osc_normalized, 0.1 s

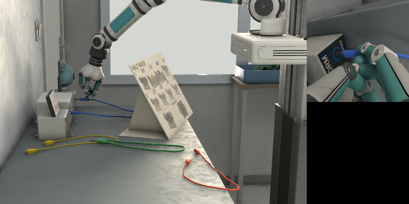R 743 -332 57, 29 -9 -95, -36 91 -20, 19, tips 0 31 91, 11 -5 148, 6 12 148, 7 -4 125, 18 3 107. Base. Camera 616 1827 515, -8 -97 -22, -100 8 1

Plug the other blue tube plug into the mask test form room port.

[0.010, -0.004, 0.002, 0.008, -0.071, 0.004, 0.77, 0.000, 0.000, 0.000, 0.000, 0.000, 0.000, 0.000, 0.000, 0.000, 0.000, 0.000, 0.000, 0.000, 0.000, 0.000, 0.000, 0.000, 0.000]
